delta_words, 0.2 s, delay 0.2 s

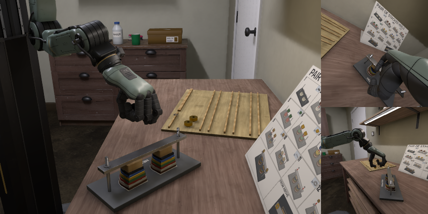R -66 339 780, 0 100 -1, 85 0 -52, 13, tips 22 33 129, 23 79 131, 8 52 89, -13 48 80. Base. Camera 452, -1 35 94, 100 2 0

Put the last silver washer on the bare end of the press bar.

R right 20 down 4 away 49 ccw 18 open 1t500500500i500500500m500500500r500500499 B500500500
